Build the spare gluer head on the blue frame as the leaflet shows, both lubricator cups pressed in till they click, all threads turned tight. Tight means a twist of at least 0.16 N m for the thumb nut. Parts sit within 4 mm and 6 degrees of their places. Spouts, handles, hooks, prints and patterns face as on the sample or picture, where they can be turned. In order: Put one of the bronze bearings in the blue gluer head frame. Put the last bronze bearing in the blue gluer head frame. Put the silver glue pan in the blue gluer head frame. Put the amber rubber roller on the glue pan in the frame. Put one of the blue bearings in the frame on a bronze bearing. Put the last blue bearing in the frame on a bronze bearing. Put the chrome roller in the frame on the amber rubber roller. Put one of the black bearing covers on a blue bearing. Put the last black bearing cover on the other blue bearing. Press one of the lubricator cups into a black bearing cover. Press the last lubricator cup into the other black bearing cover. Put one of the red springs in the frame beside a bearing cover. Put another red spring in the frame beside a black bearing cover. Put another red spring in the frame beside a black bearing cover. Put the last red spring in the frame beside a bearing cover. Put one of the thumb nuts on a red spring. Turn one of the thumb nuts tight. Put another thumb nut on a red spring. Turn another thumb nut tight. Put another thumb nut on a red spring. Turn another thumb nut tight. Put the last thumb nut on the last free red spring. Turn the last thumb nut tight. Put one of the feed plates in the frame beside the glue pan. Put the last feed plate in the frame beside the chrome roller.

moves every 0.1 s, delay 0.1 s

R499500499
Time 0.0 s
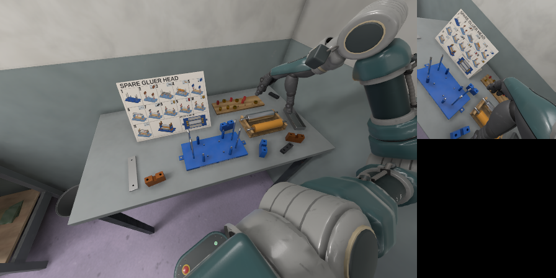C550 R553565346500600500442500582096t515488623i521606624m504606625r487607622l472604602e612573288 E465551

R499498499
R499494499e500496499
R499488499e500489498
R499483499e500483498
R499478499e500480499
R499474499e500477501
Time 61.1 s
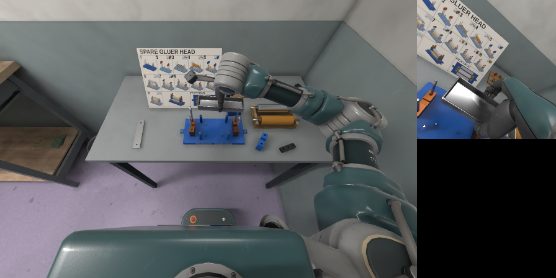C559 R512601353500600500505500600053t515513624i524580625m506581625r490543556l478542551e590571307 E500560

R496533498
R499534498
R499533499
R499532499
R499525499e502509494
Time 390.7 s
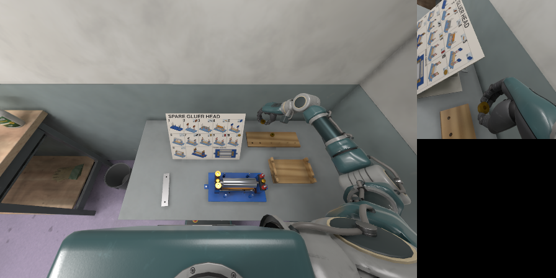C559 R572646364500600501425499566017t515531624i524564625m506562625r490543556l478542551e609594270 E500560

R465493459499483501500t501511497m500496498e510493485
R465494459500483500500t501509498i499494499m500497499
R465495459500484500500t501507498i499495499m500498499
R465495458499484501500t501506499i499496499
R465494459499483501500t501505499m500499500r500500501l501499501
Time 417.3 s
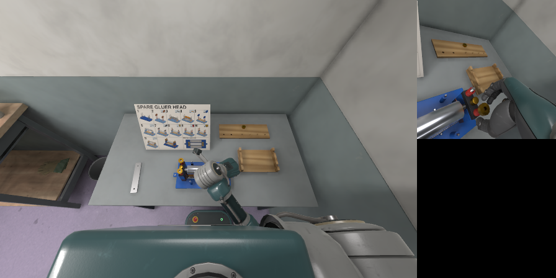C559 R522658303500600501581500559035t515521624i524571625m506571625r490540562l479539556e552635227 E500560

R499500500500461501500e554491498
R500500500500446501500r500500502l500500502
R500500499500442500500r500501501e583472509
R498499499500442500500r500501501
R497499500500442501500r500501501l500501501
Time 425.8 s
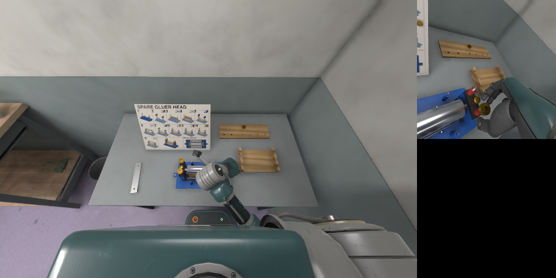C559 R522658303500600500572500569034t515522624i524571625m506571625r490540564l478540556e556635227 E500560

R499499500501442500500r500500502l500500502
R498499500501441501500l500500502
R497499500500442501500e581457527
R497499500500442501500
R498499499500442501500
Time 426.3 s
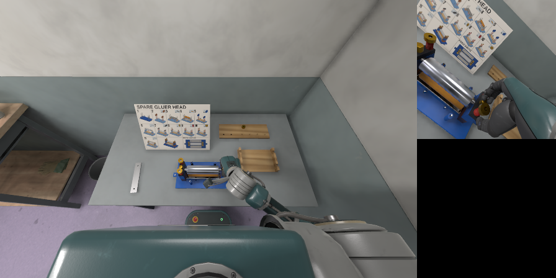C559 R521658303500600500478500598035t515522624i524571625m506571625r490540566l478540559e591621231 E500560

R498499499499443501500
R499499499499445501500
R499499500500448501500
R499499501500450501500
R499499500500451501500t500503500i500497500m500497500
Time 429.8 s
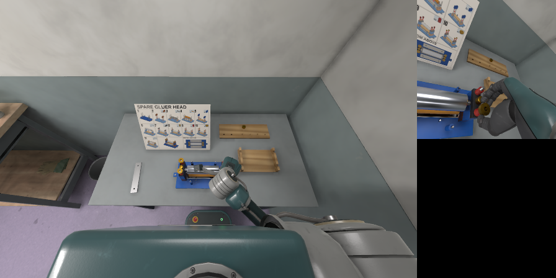C559 R521658303500600500531500595025t515526624i524566625m506565625r490542558l478541553e573630227 E500560

R497499500500442500500l501498503
R497500500500442501500r500500502l501498503
R497500499499443501500i500501500m500501500l501499503
R498499499499445501500r500500502l500499502
R499499501500448501500r500500502l500500502
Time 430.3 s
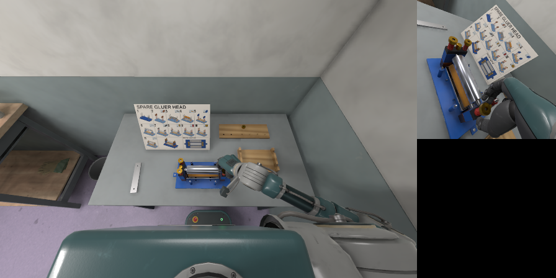C559 R520658303501600500435501576034t515522624i524571625m507571625r490541562l479539557e607607243 E500560

R500499501500451501500r500500502l500500502
R499499501500453501500r500500502
R499499500500452501500t500503500i500496500m500497500r500499502
R498500499500449500500t500504500i500495500m500496500r500499502
R497500499499446500500t500504500i500495500
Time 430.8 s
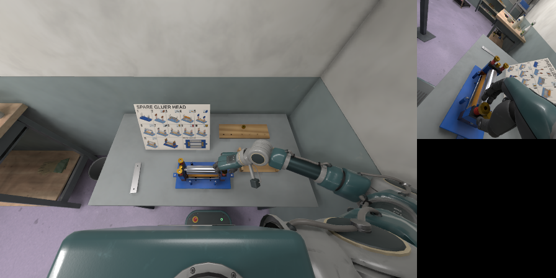C559 R521658303500600500400500498031t515523624i524569625m507570625r490541565l478539560e614592263 E500560

R497499499499443500500t500503500i500495500m500496500
R498499499499441500500t500503500m500496500
R498499499500441500500t500503500
R498499499500451500500t499500500m500501500
R498499500499489499500t501513497i499493498m499495498r500500498l500500499
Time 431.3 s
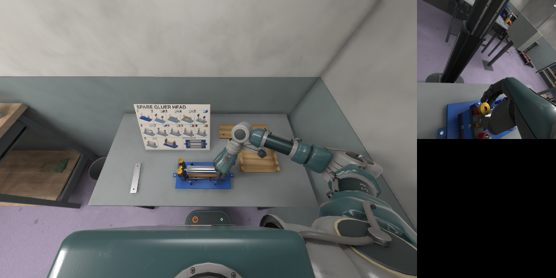C559 R521658302499600501447500415022t515527624i524564626m506564625r490540566l478539560e601596283 E500560

R499500499499528499500t502525491i498487495m499489495r500500497l501500497
R500500498500548500500t503532487i497482494m499486494r500500497
R499500498500552500500t504526490i497484495m500492497r500500497l501501497
R498499499500553500500t508528488i497484494m500491496r500500497
R498500499500552500500t508524491i498487495m500492497r500500497l500500498
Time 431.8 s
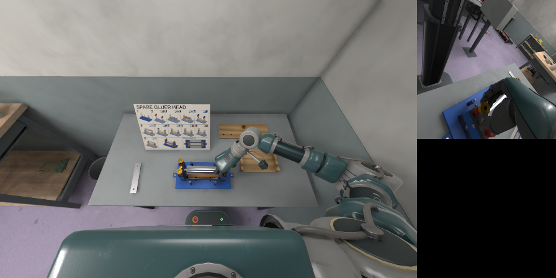C559 R521658302500600499410500456016t511531623i523562625m506561623r490540562l479540556e606595275 E500560

R498500499500549500500t508517494i499490496m500495498r500500497l500500498
R498500499500547500500t507510497i499493498m500498500l500500498
R498500499501546500500t506506499i499495499m500500501r500501497l500501498
R498500498501546500500t505505499i499496499m500501501l500501498
R497500498500547500500t504507498i499494498
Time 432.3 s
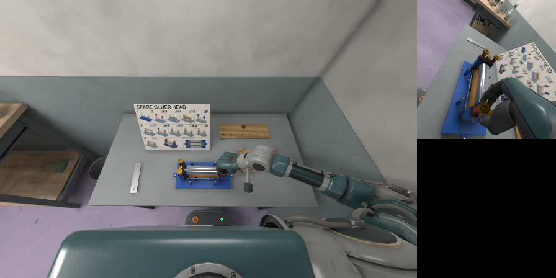C559 R521658303500600500408500540018t514530624i524564625m506561624r490541558l479540553e614593259 E500560

R497500499500550500500t504506498m500500499r499501499l500501499
R498500500501552499500t504509498i499494498m500498499l500501499
R498500500501553499500t505517495i498491497m500495497r499502499
R498500500501554499500t506527490i498486495m500490496r500501500
R498500500500554499500t506529488i498484494m500490495r500501500
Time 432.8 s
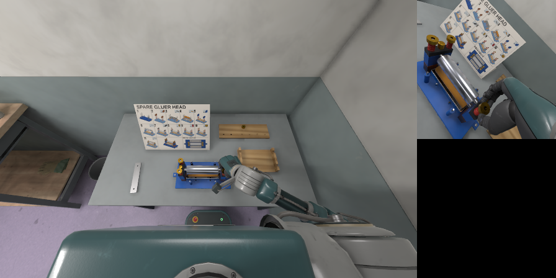C559 R521658303499600499473500596017t515530624i523563625m506561623r490543556l478542551e603612240 E500560

R498499500500554499500t506530488i498483494m500489496e432541477
R499499500500554499500t507528489
R499500500500542499500t509524491i497487496m499490496r500500499
R499500499500522499500t511518494i497491497m499493497
Rt513513497i498494498m499495498
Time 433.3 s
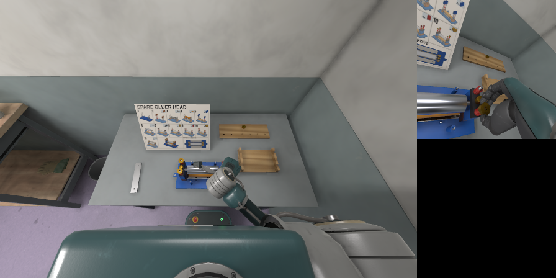C559 R522659303499600500553500585015t509531623i525560625m506562624r490543556l478542551e572631229 E500560

R499500499500502499500t512509499i498496499m500496499
Rt510506499i498496499m500498499
Rt507505499i498497499
R498500501500511500500t506502500i499497499m500500499r500500502l501499502
R498499501500530500500i499497499m500499500r500499503l501499503e449511492
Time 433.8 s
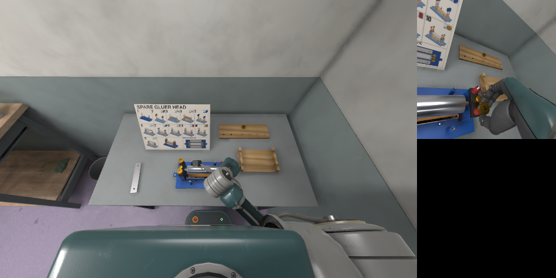C559 R521659303500600500556500583018t511529624i524563625m506562624r490543556l478542551e568632229 E500560

R497499500500535500500t503502500i500499500m500500501r500500501l500500501
R497499500500521500500t500503499i500501500r500500498l500500499
R499500500t497500500m500501500r500500498
Rt498499500i500501500m500501499r500500498l500501499
Rt499498499i500502500m500502499l500501499
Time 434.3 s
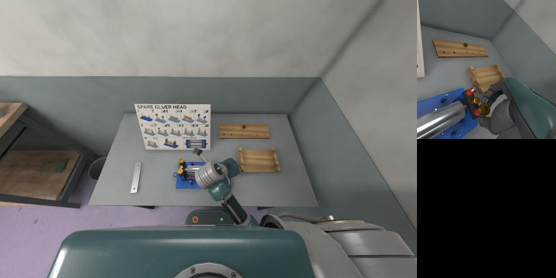C559 R522658303499600501581500559021t512527624i524564625m506563625r490542557l478541552e552635226 E500560

Rt499498499i500503500m500503500
Rt501494500i500507500m500506501r500499504l501498502
Rt502496501m500506501r500499504l500499503
Rt503497501r500499507l501498506
Rr500499505
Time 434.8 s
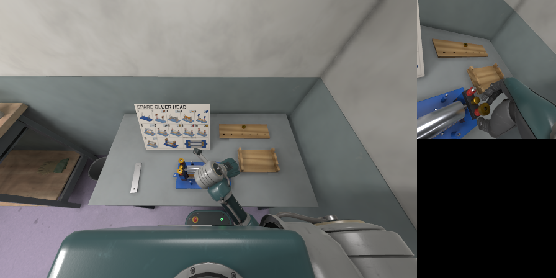C559 R522658303499600501581500559034t513522624i524571626m506570625r490541559l478540553e552635226 E500560

Rr500499505l500500502
Rr500500502l500500502
Rr500500502
hold
Rl500500501
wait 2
R500499499
Rl501500501
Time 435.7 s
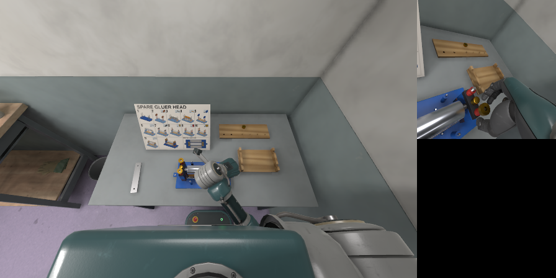C559 R521658303499600501581500559035t514521625i524572626m506571625r490540566l478539559e552635226 E500560

hold
hold
R499501499500480500500
R498501499500460500500
R500500498500451500500e569483500
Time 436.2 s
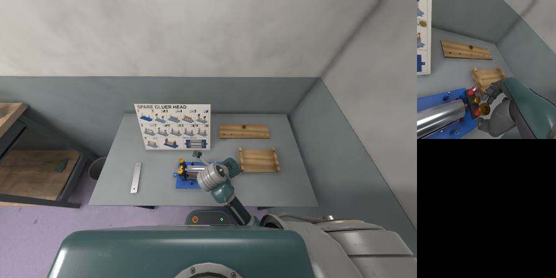C559 R522658303499600500569500572035t515521625i524572626m506571625r490540566l479539560e556634226 E500560

R500500498500450500500
R499500499500450500500
R498500500500450500500e571463521
R498499500500449501500
R499499500500449501500
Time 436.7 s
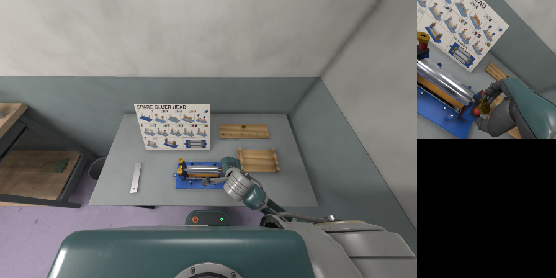C559 R521659303501600500487500599035t515521625i524572626m506571625r490540566l479539560e590622231 E500560

R499499499500450501500
R499499500500450501500
R500499500500451501500
R500499500500452501500
R500499500500453501500
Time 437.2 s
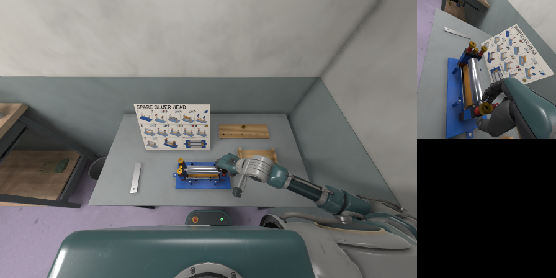C559 R521659302501600500411501545035t515521625i524572626m506571625r490540566l479539560e614596254 E500560

R499499501500452501500t500503500i500498500m500498500
R499499500500451501500t500508500i500492500m500493500
R498499500499452501500t500509500i500491500m500492500
R498498499499466500500t501508498i499496499m500496499r500500499l500500499
R499498498500484500500t502518494i499492497m500492496r500500497l500500497
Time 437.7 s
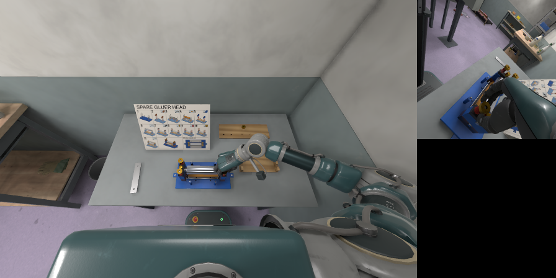C559 R522658303500600500405500469021t515529625i524565626m506565625r490540566l479539560e610593271 E500560

Rt503529488i498486495m500488494
R499499497500501500500t503525490i498487496m500490496r500500497l501500497
R499499497499507500500t503524491r500500497
R499499497499514500500t504527489i498486495m499488495r500500497l501500498
R499499497500518500500t505530487i498485494m499487494r500500497l500500498
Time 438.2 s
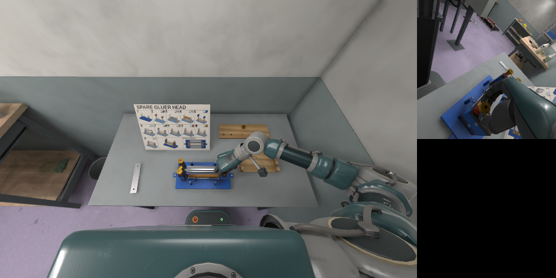C559 R522659302500600500403500474017t513532623i523564625m506564624r490540561l479539555e611593269 E500560

R498499497500519500500t506530487r500500497l500500498
R498499498500519500500t507530487i498486495m500486494l500500498
R498499499500519500500i498487496r500501498l500501498
R498499499500520500500
R498499499500520500500
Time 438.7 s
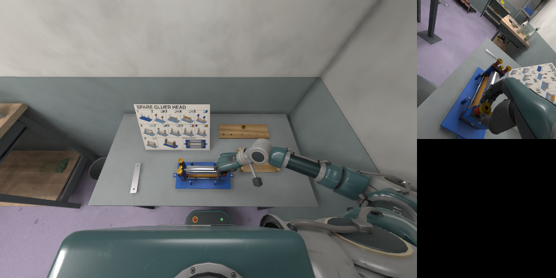C559 R521659302499600499400500504016t511532623i524561624m507565625r491540558l479540552e613592264 E500560

R498499499501519500500t510529487i498489496m499484493r499501499l500501499
R498499499501519500500t512530487
R498499499500519500500
R498499499500519499500t514529487i497490496r500502499
R498499500500519499500
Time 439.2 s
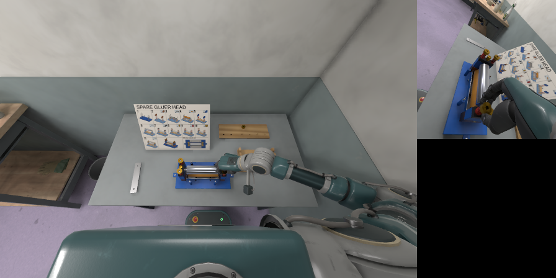C559 R521659302499600499407499537014t508533623i525560624m507565625r490542557l478541551e615593258 E500560

R498499500500520500500t516529487m499483492
R498499500500520500500
R498499500500520500500t517529487
R498499500501520499500
R498499501501520499500t519530486
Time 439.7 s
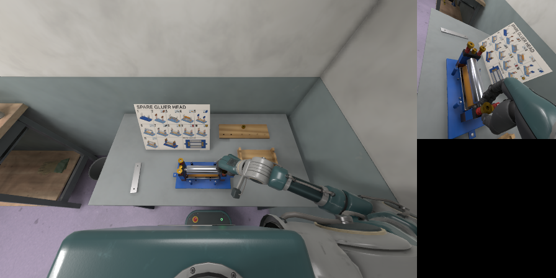C559 R521659302499600500427500568014t507533622i525559624m507566625r490543556l478541551e612600249 E500560

R498499502500520500500
R499499503500520500500t508530486i497490496m498477490
R503500501500514499500t493515493i498490496m498483493
Ri498488496
Rt493511495m499486494
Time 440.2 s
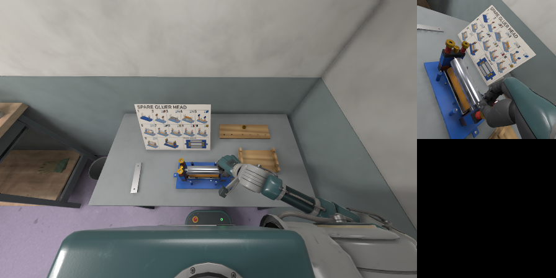C559 R520658302498600500446499584000t526552616i523557623m506559624r490543556l478541551e608607243 E500560

Rt494510496m500486494
Rt494508497i499487496m499487495l500501500
R502502496t493501500i500491497m498491496r500499501l500500501
R499502495t491485505i501502500m499501499r500500504l501499504
Rt490471507i501511500m500511500r500497506l500499505
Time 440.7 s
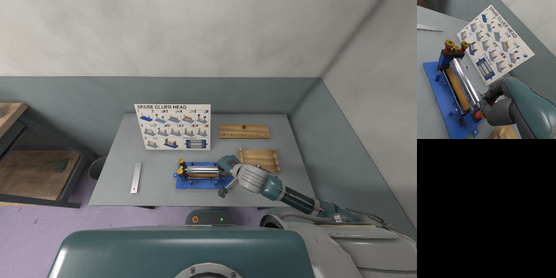C559 R520658302498600501447499585000t525553617i523560625m506560625r490542557l478542552e608607242 E500560

R500502495t491468507i500512500m500512500r500499505l501498506
Rt490467506m500510501
R502503498t490473503r500500502l501499503
R503501501t498494500m500501500r500500502l500500502
R505500504t501503500r500500502l500500501
